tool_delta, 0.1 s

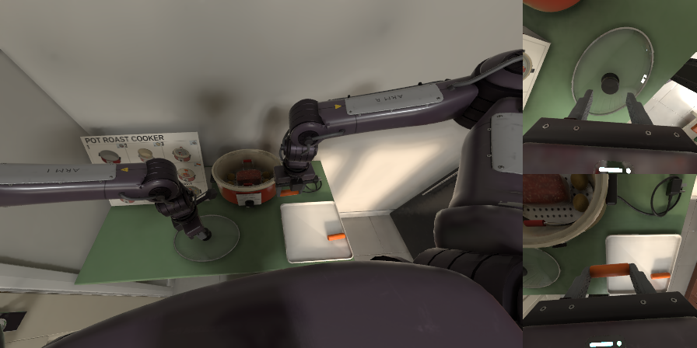R 94 510 297, 1 100 0, 99 -1 14, 63. L -212 591 199, 0 100 0, 55 0 -84, 56. Base. Head -12 54. Camera 697, 0 81 59, 100 0 0

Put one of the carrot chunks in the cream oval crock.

R547468493501500502494 L500500501 B500500500 E501500
